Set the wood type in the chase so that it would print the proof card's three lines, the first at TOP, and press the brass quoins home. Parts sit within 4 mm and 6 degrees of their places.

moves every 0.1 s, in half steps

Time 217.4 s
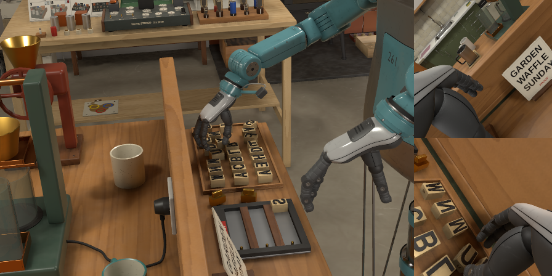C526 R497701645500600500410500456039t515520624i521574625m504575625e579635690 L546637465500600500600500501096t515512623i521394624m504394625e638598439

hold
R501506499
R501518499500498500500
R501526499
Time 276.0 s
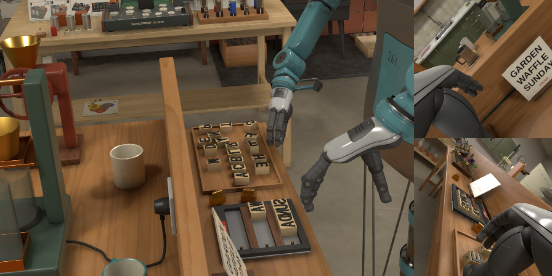C526 R538695634487594468464466413040t516520624i521575625m504574625e588609703 L546637465500600500600500501096t515512623i521394624m504394625e638598439

R485502583513526496500e555490508
R481502590514526495500e549492505
R478502590514522492500e542502501
R475504590516518490500e533504499
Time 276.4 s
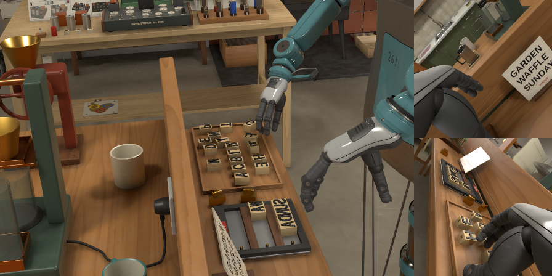C526 R534696654487597480448476418040t516520624i521575625m504574625e599608704 L546637465500600500600500501096t515512623i521394624m504394625e638598439

R474504591517514489500e516504499
R472504590517508489500e501506499
R469504590517504489500e493508498
R470508584516500490500e483516497
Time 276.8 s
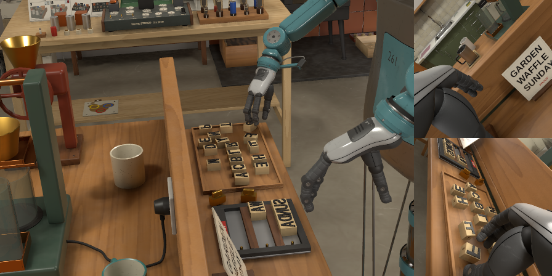C526 R528697674494600492442490419040t516520624i521575625m504574625e600610704 L546637465500600500600500501096t515512623i521394624m504394625e638598439

R471514577514498492500e473522495
R477516563512496492500e468518495
R483516546510494493500e470510495
R489512527e480504497
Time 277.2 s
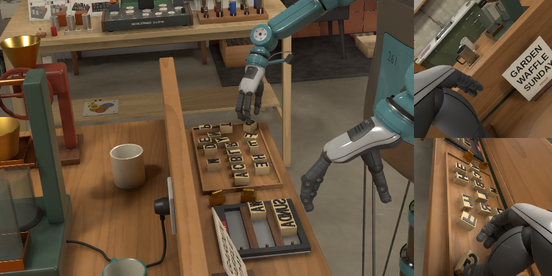C526 R524700686500600500445499417040t516520624i521575625m504574625e595614703 L546637465500600500600500501096t515512623i521394624m504394625e638598439

hold
hold
hold
R500500500
R500504500
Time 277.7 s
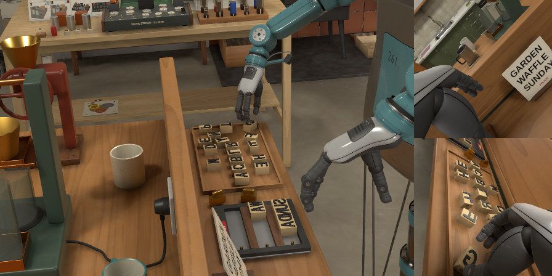C526 R524700687500600500445500417040t516520624i521575625m504574625e594614703 L546637465500600500600500501096t515512623i521394624m504394625e638598439

R499518501501502499500
R499530501501504499500
R497528500500504500500
R500520500
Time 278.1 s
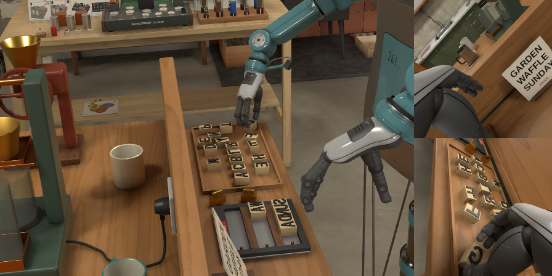C526 R524705687500600501443501418040t516520624i521575625m504574625e592617702 L546637465500600500600500501096t515512623i521394624m504394625e638598439

R500510500
hold
hold
Rt499501500i500499500m500499500
Rt499505500i500495500m500495500
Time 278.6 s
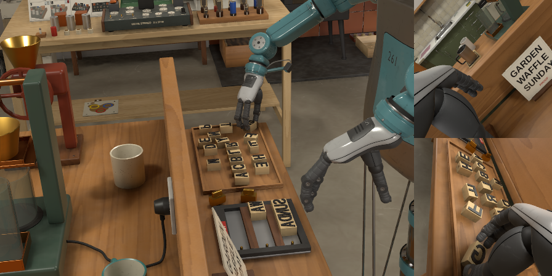C526 R524706687500600501443500418039t515520624i521574625m504573625e592618701 L546637465500600500600500501096t515512623i521394624m504394625e638598439

hold
Rt500505500i500495500m500495500
Rt500502500i500499500m500499500
Rt501508498i500496499m500498499
Rt501514497i500492498m500496498
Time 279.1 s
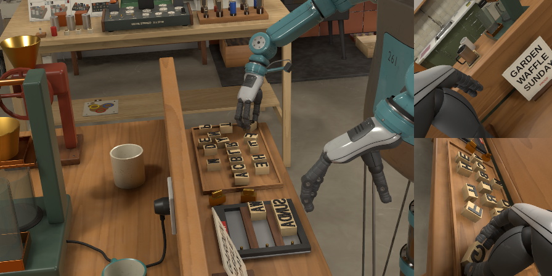C526 R524706687500600501443500418032t515523624i521570625m504571626e592618701 L546637465500600500600500501096t515512623i521394624m504394625e638598439

Rt501516496i500490498m500495498
hold
Rt501516496i499490497m500494498
hold
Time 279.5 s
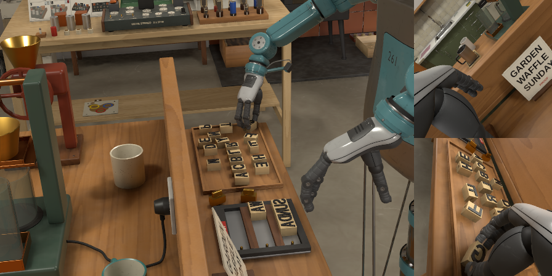C526 R524706687500600501443500418031t515524624i521570625m504570625e592618701 L546637465500600500600500501096t515512623i521394624m504394625e638598439

R500496500
R500492500
R500478500
R500462500
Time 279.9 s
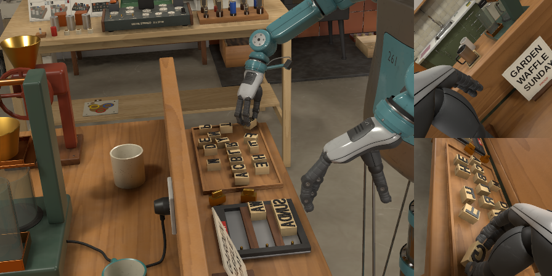C526 R524703687500600501443500418031t515524624i521570625m504570625e593616702 L546637465500600500600500501096t515512623i521394624m504394625e638598439

R496460490e501466510
R491470473e496474507
R481482449e490492501
R474492429e473496498
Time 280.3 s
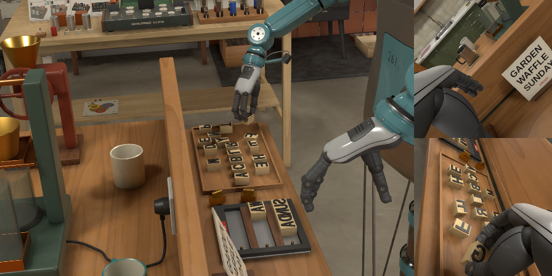C526 R521698679500600501443501418031t515524624i521570625m504570625e592611703 L546637465500600500600500501096t515512623i521394624m504394625e638598439

R471498417e456484497
R472500416
R474500420e448488492
R475500422e469518488
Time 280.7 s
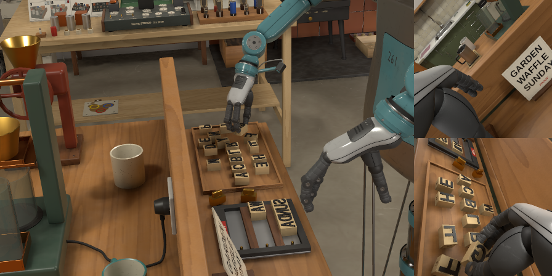C526 R515698662500600501443501418031t515524624i521570625m504570625e582608702 L546637465500600500600500501096t515512623i521394624m504394625e638598439

R475500416e485550484
R475500407e488566478
R474500403
R476500399501504499500
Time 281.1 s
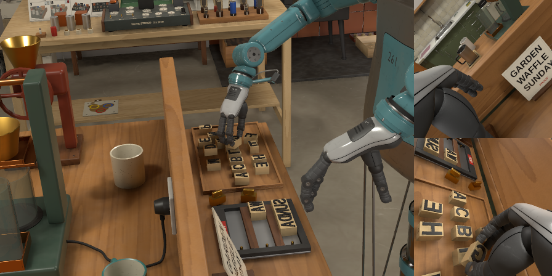C526 R510698642501600501443501418031t515524624i521570625m504570625e578620698 L546637465500600500600500501096t515512623i521394624m504394625e638598439

R479498396506512494500
R480496395509522492500
R481496396513530490500
R484496399514538489500
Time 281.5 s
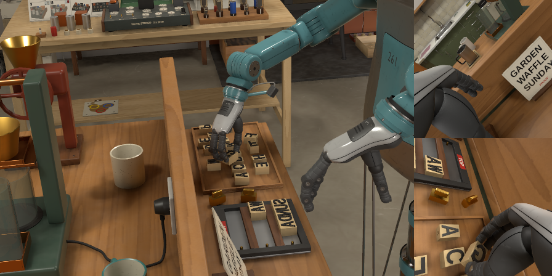C526 R506697620508599508430511429031t515524624i521570625m504570625e571636686 L546637465500600500600500501096t515512623i521394624m504394625e638598439

R487494399512542489500
R491496401507544493500
R495498399503544500500
R500500401497542508500
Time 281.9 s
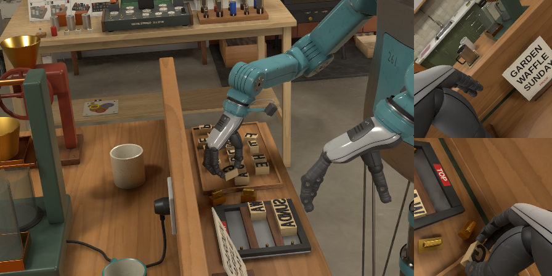C526 R505697601515598509414518452031t515524624i521570625m504570625e563650666 L546637465500600500600500501096t515512623i521394624m504394625e638598439

R504502402494542514500
R505506407494542520500
R508510412494538525500
R508512427494532525500
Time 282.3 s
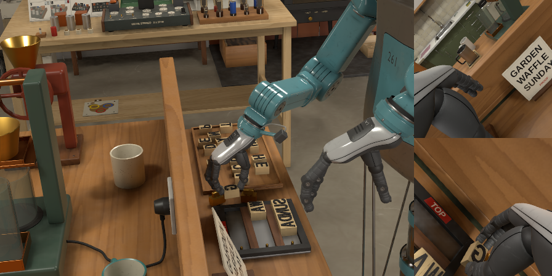C526 R505698581503600501402504480031t515524624i521570625m504570625e566660647 L546637465500600500600500501096t515512623i521394624m504394625e638598439

R507516446497524520500
R504514469498514513500
R502508487
hold
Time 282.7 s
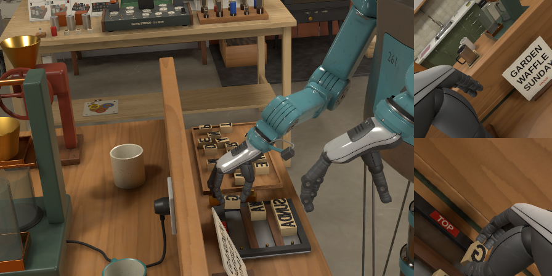C526 R505700573494600499401494491031t515524624i521570625m504570625e570663639 L546637465500600500600500501096t515512623i521394624m504394625e638598439

hold
hold
R501506501503498506500
R503514503504496513500
R504518502t500516496i500490498
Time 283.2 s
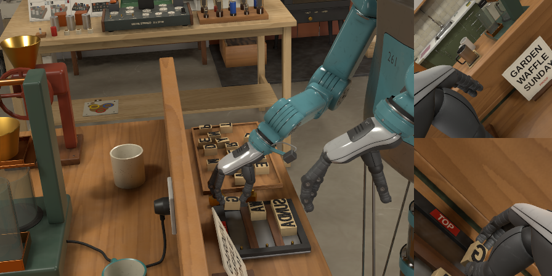C526 R505701573491600500401491490031t515524624i521570625m504570625e571663639 L546637465500600500600500501096t515512623i521394624m504394625e638598439

R503518500
R503512500
R503506500500500497500
R499504501500500489500
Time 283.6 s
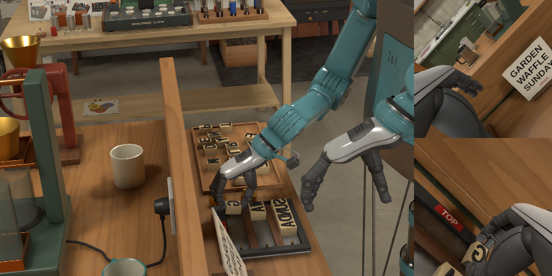C526 R506704573489599501401489489031t514524624i521570625m504570625e572664640 L546637465500600500600500501096t515512623i521394624m504394625e638598439

R494506500502500482500
R493510501503500483500
R494512503502500490500
R496508504
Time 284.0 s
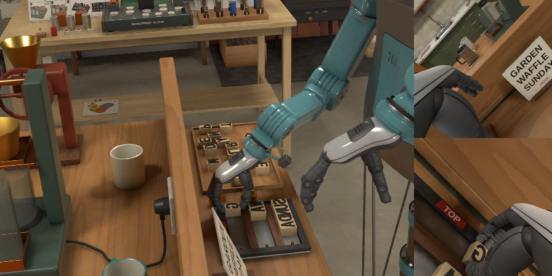C526 R505706573499600502401500489031t514524624i521570625m504570625e569663638 L546637465500600500600500501096t515512623i521394624m504394625e638598439

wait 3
Rt500508498i500495499m500497499
Rt500501500i500501500m500500501
Rt500499500m500501500
Rt500499500i500502500m500502500
Rt500498500i500502500m500502499
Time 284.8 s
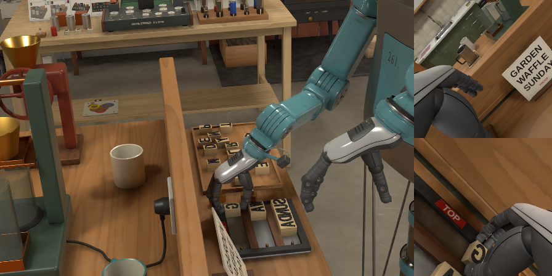C526 R505706574499600502401500489035t515522624i521572625m504572625e569663638 L546637465500600500600500501096t515512623i521394624m504394625e638598439

Ri500503500m500503500
Rt499498500m500502500
Ri500502500
Rt499498500
R501498499
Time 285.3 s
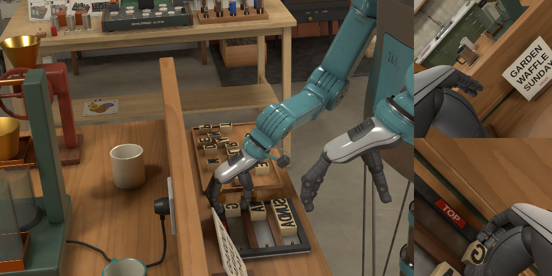C526 R505706574499600502401500489039t514520624i521574625m504574625e569662638 L546637465500600500600500501096t515512623i521394624m504394625e638598439

R501486499
R500468497t500499500
R500460508500496497500t501500500
R504464524502486493500
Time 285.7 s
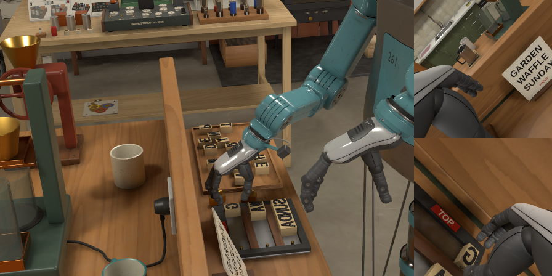C526 R505701574500600502401500488040t514519624i521575625m504574625e568662638 L546637465500600500600500501096t515512623i521394624m504394625e638598439

R507474545502472487500
R512486568503460483500
R516494584505452482500e487460603
R519496592506446483500
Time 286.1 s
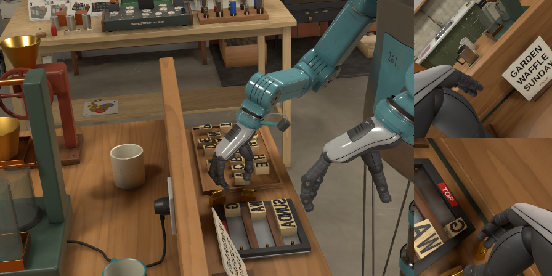C526 R509697590510599508410513458040t515519624i521575625m504574625e566657655 L546637465500600500600500501096t515512623i521394624m504394625e638598439

R520496597506442486500
R522496598506440489500
R523498600504442490500
R523498600503442494500
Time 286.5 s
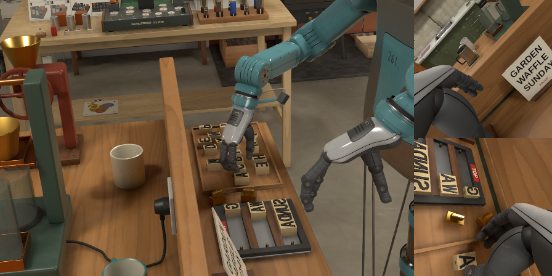C526 R514696611512598517437521425040t515519624i521575625m504574625e566643676 L546637465500600500600500501096t515512623i521394624m504394625e638598439

R524502601499440499500
R524502601494440500500
R524502604490442501500
R524504604486442502500
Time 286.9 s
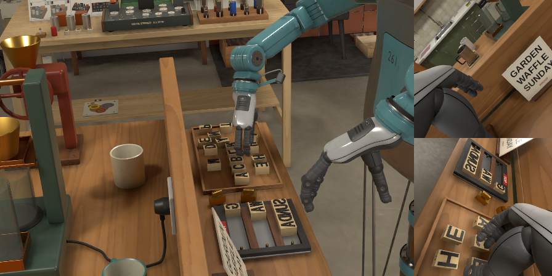C526 R519697633503599515475516405040t515519624i521575625m504574625e571626692 L546637465500600500600500501096t515512623i521394624m504394625e638598439

R521506601483444502500
R520512594482448498500
R516516578482454498500
R511518558486464500500
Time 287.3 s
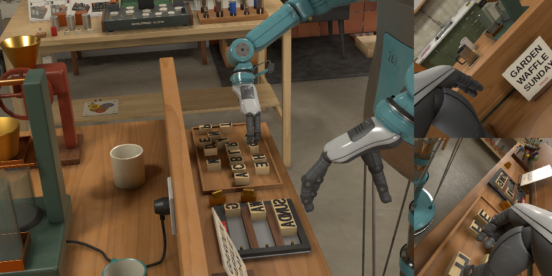C526 R523699651500600503510503401040t515519624i521575625m504574625e575618697 L546637465500600500600500501096t515512623i521394624m504394625e638598439

R508514534493478498500
R504506513
R501502501500498500500
hold
hold
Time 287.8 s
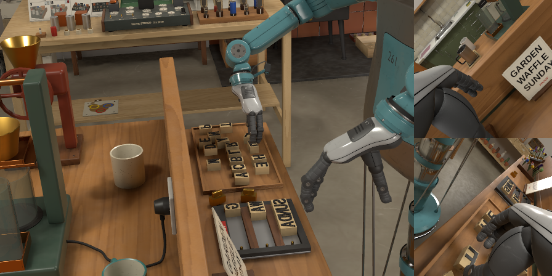C526 R523701654500600500516500401040t515519624i521575625m504574625e575620697 L546637465500600500600500501096t515512623i521394624m504394625e638598439

R500516500
R500530500499500499500
R501528499
R500520500
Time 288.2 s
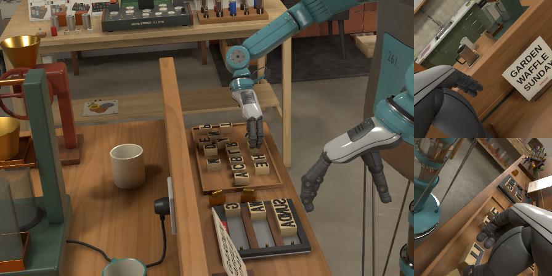C526 R523705654501600500516500401040t515519624i521575625m504574625e575624695 L546637465500600500600500501096t515512623i521394624m504394625e638598439

hold
hold
hold
Rt500505500i500496500m501495500
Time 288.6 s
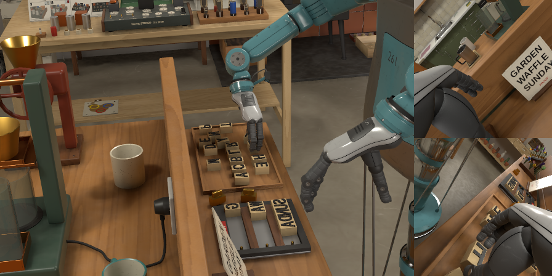C526 R523706654500600500516500401040t515519624i521575625m504574625e575624695 L546637465500600500600500501096t515512623i521394624m504394625e638598439

hold
Ri500496500m500495500
Rt500499500i500496500m500501500
Rt500502500i500499500m500499500
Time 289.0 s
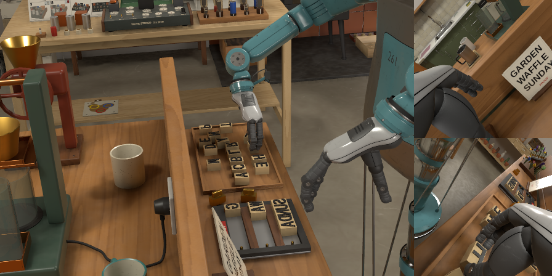C526 R523706654500600500516500401035t515521624i521570625m504571625e575624695 L546637465500600500600500501096t515512623i521394624m504394625e638598439

Rt501509498i500497499m500497499
Rt501516496i500493498m500495498
Rt501516496i499491498m500495498
Rm500494498
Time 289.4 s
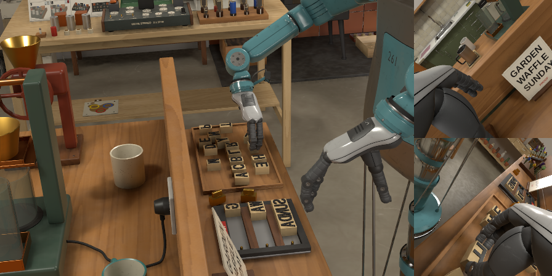C526 R523706654500600500516500401031t515524624i521570625m504570625e575624695 L546637465500600500600500501096t515512623i521394624m504394625e638598439

Ri499490498
R500498500
R500494500
R500480500
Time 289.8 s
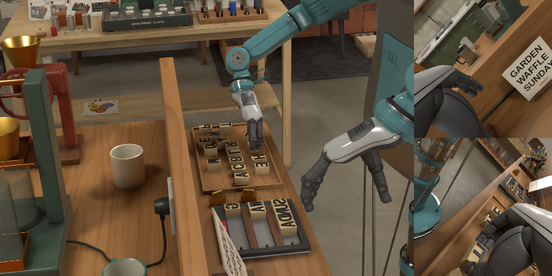C526 R523705654500600500516500401031t515524624i521570625m504570625e575624695 L546637465500600500600500501096t515512623i521394624m504394625e638598439

R500464500
R500458492503504500500
R501466475506512500500
R498480452508524500500
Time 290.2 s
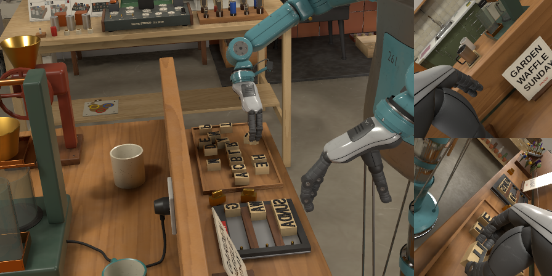C526 R523698650500600503510503401031t515524624i521570625m504570625e575618698 L546637465500600500600500501096t515512623i521394624m504394625e638598439

R498490431511536500500
R497496412514544500500
R495496402514548498500
R496496397511552497500
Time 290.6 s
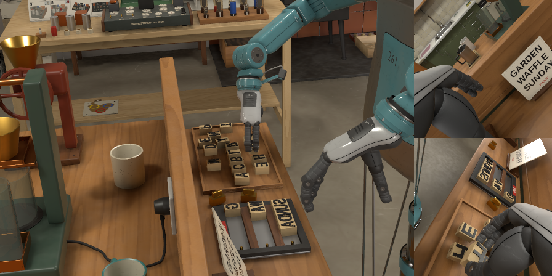C526 R523697632504599513478514403031t515524624i521570625m504570625e573621696 L546637465500600500600500501096t515512623i521394624m504394625e638598439

R496496397509554497500
R494498398507554499500
R494498401504554499500
R494498401500554503500
